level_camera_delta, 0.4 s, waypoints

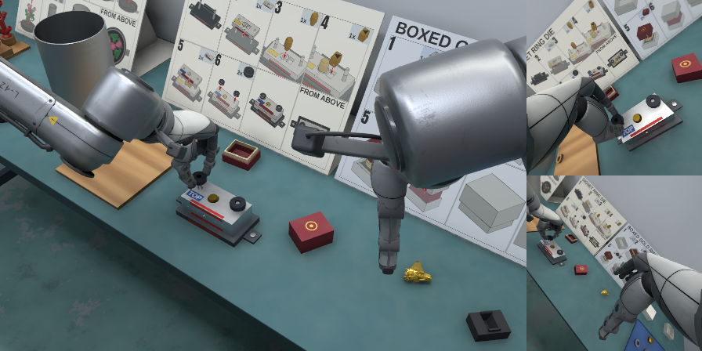R 126 406 375, 0 100 0, 28 0 96, 104, tips 9 -10 133, 25 112 135, 7 113 135, -11 113 131. L -110 613 655, 0 100 1, -59 1 -81, 10, tips 15 -31 134, 16 -67 135, 7 -48 68, -11 -47 60. Base. Camera 688, 0 69 73, 100 1 0

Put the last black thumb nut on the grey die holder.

R500500500 L499508500500500500490t502479493i503521492m500500500r500501500 B500500500
